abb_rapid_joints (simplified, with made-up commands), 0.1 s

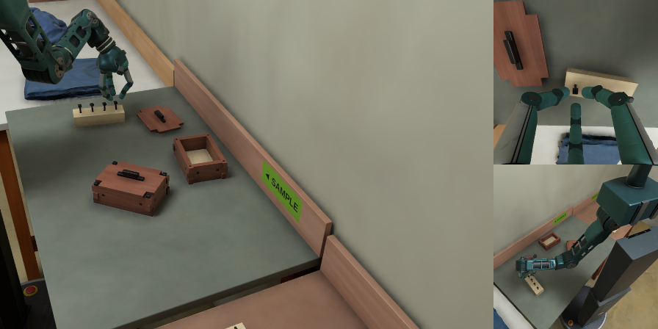R joints -79 24 79 -40 -95 -105, 235 421 95, 0 0 -100, -100 5 0, 23, tips 0 -20 153, 17 10 152, -17 10 152. Torso joints 811. Base. Camera 560 -1072 860, 7 82 -56, 100 -4 7
MoveAbsJ [-78.7,24.1,79.5,-39.7,-95.4,-105.2], v10, fine, tool0;
g_MoveTo 23.2;
Set_thumb [0.0,-20.2,152.7];
Set_index [17.3,10.0,152.5];
Set_middle [-16.9,9.8,152.3];
Set_torso [811.2];
Set_base [0.0,0.0,0.0];

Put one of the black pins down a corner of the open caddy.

MoveAbsJ [-78.6,24.1,78.6,-39.4,-95.1,-103.6], v40, fine, tool0;
g_MoveTo 23.5;
Set_thumb [0.0,-21.2,152.9];
Set_index [17.5,10.4,152.6];
Set_middle [-17.5,10.4,152.8];
